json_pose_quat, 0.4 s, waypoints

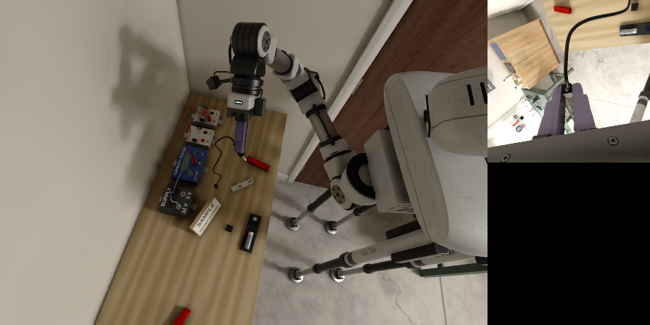R 595 -15 519, 2 67 -74, -27 -71 -65, 11. Base. Camera 623 292 1036, -6 -45 -89, -100 -3 8
{"arm": {"position": [0.595, -0.015, 0.519], "rotation": [0.357, -0.924, 0.133, 0.041], "gripper": 0.011}, "base": [0.000, 0.000, 0.000]}

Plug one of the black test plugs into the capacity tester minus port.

{"arm": {"position": [0.572, -0.160, 0.502], "rotation": [0.381, -0.908, 0.135, -0.109], "gripper": 0.000}}
